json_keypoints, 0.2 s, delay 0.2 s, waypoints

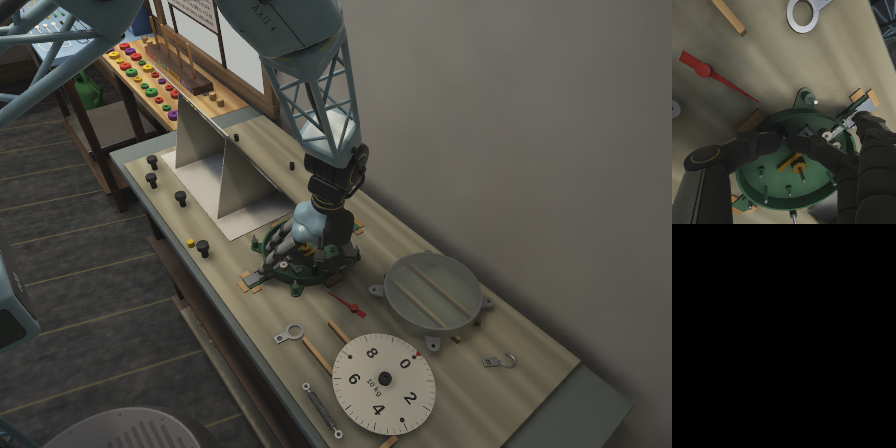R 610 -93 42, -10 11 -99, -70 70 15, 6, tips 0 -17 158, 30 99 175, 0 13 160, -30 99 175. Camera 268 -573 722, 46 56 -69, 78 -63 1
{"arm": {"points": [622.6, -106.9, 160.5, 619.3, -102.5, 39.9, 600.9, -84.0, 43.9], "thumb": [0.0, -16.8, 158.1], "index": [30.3, 99.3, 174.9], "middle": [0.0, 12.9, 160.4], "ring": [-30.3, 99.2, 174.9]}}

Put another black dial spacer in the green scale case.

{"arm": {"points": [622.4, -106.7, 160.5, 621.5, -105.0, 39.4, 598.8, -81.5, 44.4], "thumb": [0.0, -19.9, 158.1], "index": [30.3, 115.9, 164.0], "middle": [0.0, 16.9, 160.4], "ring": [-30.3, 119.7, 161.0]}}
